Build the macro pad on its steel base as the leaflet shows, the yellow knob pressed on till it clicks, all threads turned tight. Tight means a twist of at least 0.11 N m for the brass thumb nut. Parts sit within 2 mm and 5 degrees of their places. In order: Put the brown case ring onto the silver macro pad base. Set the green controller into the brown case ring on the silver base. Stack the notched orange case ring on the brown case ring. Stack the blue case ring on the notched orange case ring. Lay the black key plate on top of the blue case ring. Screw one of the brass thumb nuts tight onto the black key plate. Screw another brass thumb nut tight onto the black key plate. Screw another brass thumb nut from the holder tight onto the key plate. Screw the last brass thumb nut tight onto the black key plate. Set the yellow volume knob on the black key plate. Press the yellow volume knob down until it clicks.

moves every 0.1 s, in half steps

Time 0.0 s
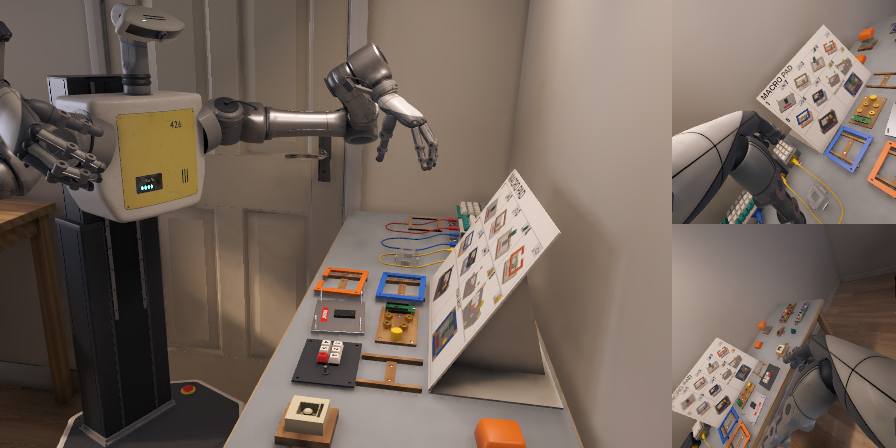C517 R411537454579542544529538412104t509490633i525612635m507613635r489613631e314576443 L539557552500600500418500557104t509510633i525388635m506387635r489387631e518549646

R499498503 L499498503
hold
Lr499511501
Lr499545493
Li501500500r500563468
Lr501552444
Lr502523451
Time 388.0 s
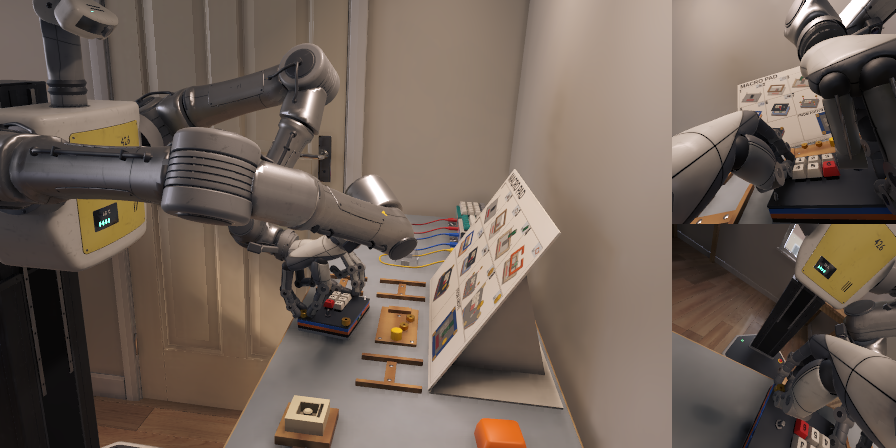C517 R490610470500600500405500532005t517541633i526564635m506560633r489544567e466536404 L510612492553575461417555493000t519451630i526437636m507437635r489456571e487513536

R501500502500516500500t501516495i498490497m500496499r500500497 Lm499503500
R500500500500528500500t501516494r500500497
R500500500500536500500t501515494r500501497
R500500500501536502500t501516493r500501497
R500500500501536502500t501518493i498489496m500495498
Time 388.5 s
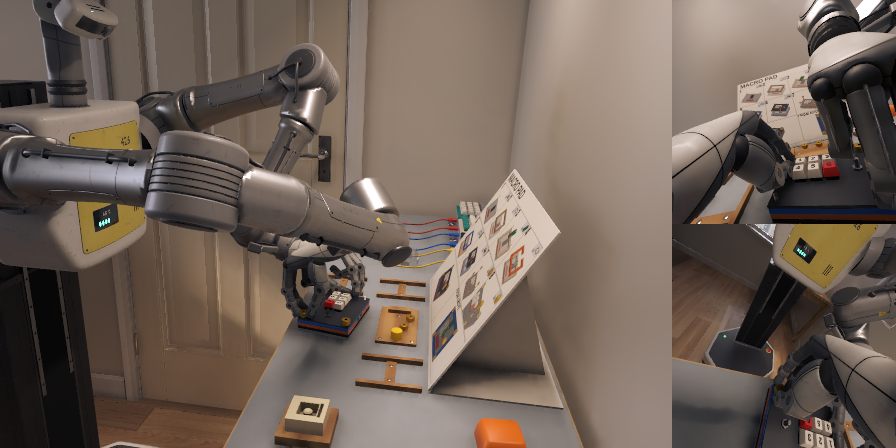C517 R490610470499600500417500555006t517540633i526564635m506561634r489545562e463536399 L510612492553575461417555493000t519451630i526437636m506437636r489456571e487513536

R501500502500536500500t501521491i497488495m500494497r500501498e482492471
R501500502500536500500t502524490i497487495m500492496 Lm500503500
R501500502500536500500t502524490r500501499
R501500502502538499500t501517494i498491497m500496498r499501499
R501500502502538499500t501519492i497489496m500494497
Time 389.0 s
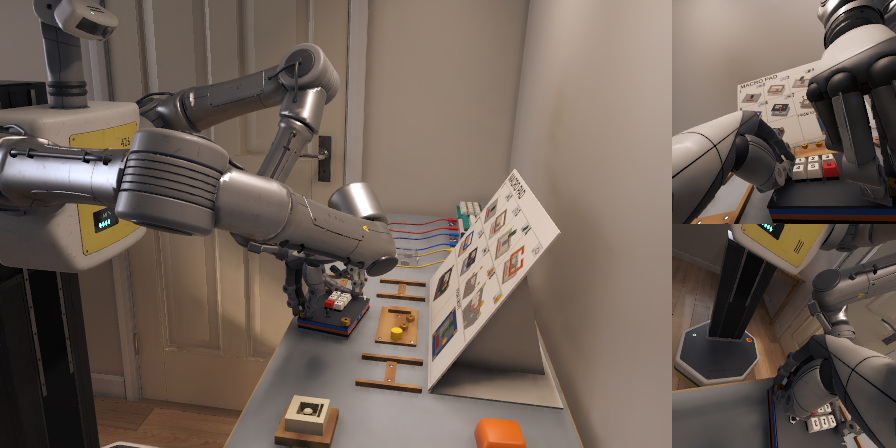C517 R490610470500600500439500579005t517540633i526563635m506561633r489546560e458535391 L510612492553575461417555493000t519451630i526437636m507438636r489456571e487513537

R501500502500536500500t501521491i497488495
R501500502500532500500t501520492i497489496
Rt501522490i497487495m500493496 Lm500503499
Rt501524489m500492496
R502500504500502500500t501524489
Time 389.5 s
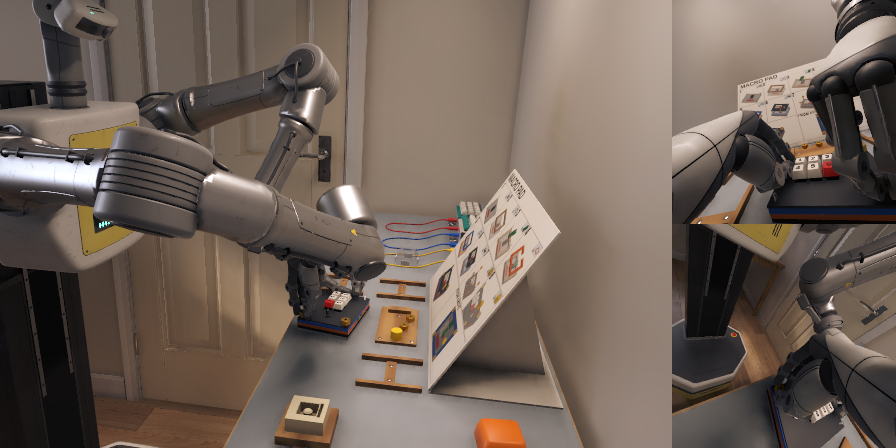C517 R490610470500600500453500588005t517541633i526563635m507561633r488546560e455534387 L510612492553575461417555493000t519451630i526437636m507437636r489456571e487513537

Rt501524489
Rt501524489
Rt501516494i498491497m500495498
Rt500504499i499498500m500499500
Rt500499500i500501500m500501500
hold
Rt500500499i500501499m500501499
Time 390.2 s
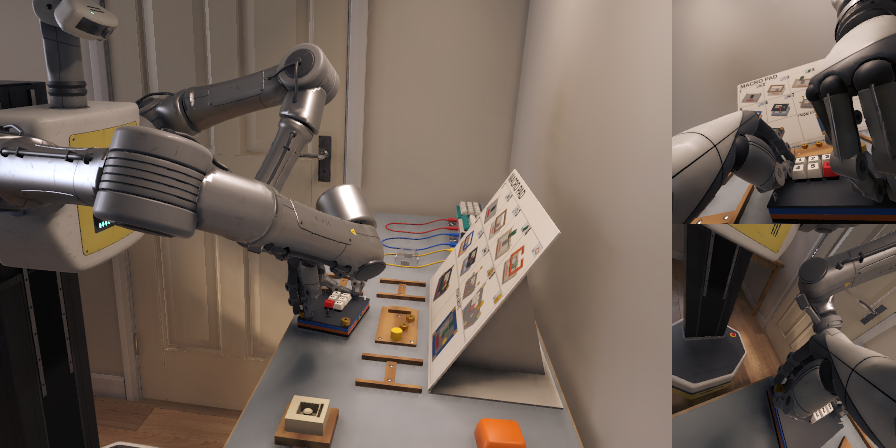C517 R489610470500600500454500589010t517538633i526565635m507562634r488546560e455534387 L510612492553575461417555493000t519451630i526437636m507437635r489456571e487513537

Ri500501500
Rt500499500i500503500m500503500
Rt500499500
R503500501500494500500t500499500i500501500
R501500502500480500500 Lm501504499
R502500504500464500500t500499500r500499503
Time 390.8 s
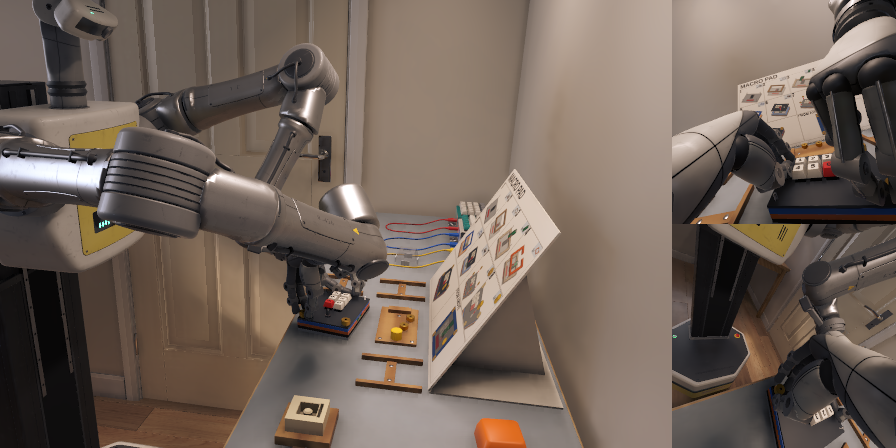C517 R489610470500600500446500584014t516536633i526567635m507565634r488546560e456534388 L510612492553575461417555493000t519451630i526437636m507437635r489456571e487513537

R502500506498450501500t500498501i500501500m500502501r500499506
R502500506498442501500t499497501m500503501r500499507
R502500504498438501500i499501500r501499506
R501500502500438500500m500501501r501499505
R502500504498438501500m500501501r501499503
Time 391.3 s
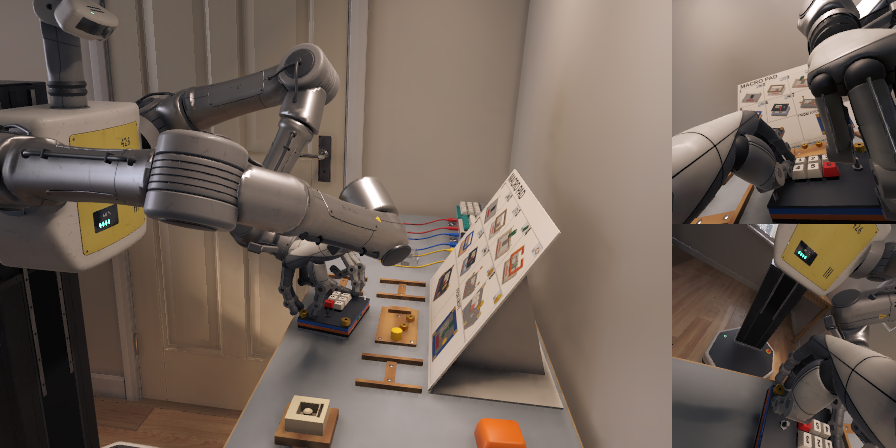C517 R489610470500600501412500547019t516533634i525568635m507568635r489544570e463536399 L510612492553575461417555493000t519451630i526437636m508438635r489456571e487513536

R502502504498444501500t500501500i500499500m500499500r500499502 Lm499504498
R502504504498454501500t500503500
R503504501498468501500t500499500i500501500m500499500
R501502502498484501500t499500500i500501500 Lm499504499
Rt500508498i500496499m500496499r500500499
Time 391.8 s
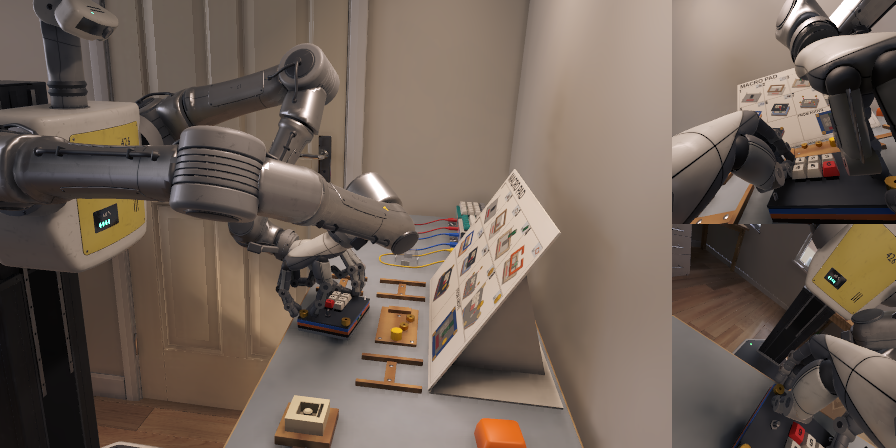C517 R489610471500600500402500519017t516534634i525569635m507567635r489543571e467536407 L510612492553575461417555493000t519451630i526437636m507437635r489456571e487513536

Rt501516495i499492498m500493497r500500497 Lm499504499
R503502501500500500500t501516495i499492498m499493497r500500497
Rt502523491i498489497m499491496r500500497
R501500502500504500500t502524490i498488496r500500497
R500500500500518500500t502524490i498486495m500493497r500500497
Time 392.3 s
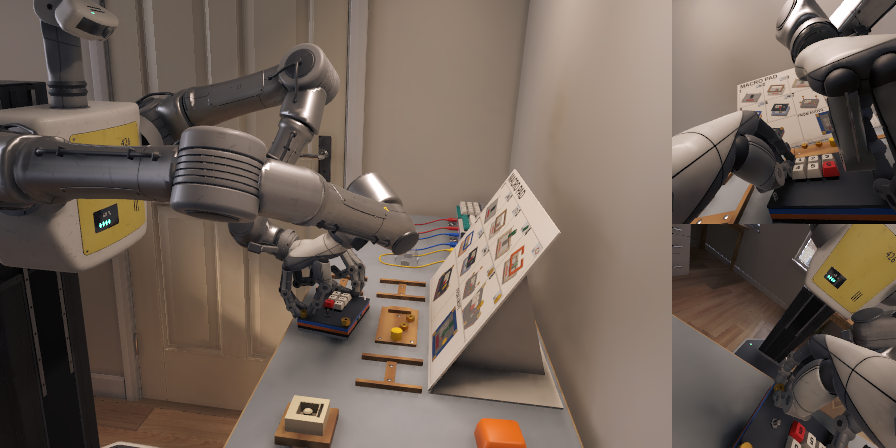C517 R490610471500600500402500521005t517541633i525565635m506559632r489543566e467536407 L510612492553575461417555493000t519451630i526437636m507437635r489456571e487513537

R498502501500530500500t502524489i498485494m500494498r500500497
R500502500500536500500t502525489i497484494r500501497 Lm499505499
R500500500500538500500t502525489r500501497e486496471
R500500500500538500500t502525489i497485495
R500502500500538500500t502525489r500501498
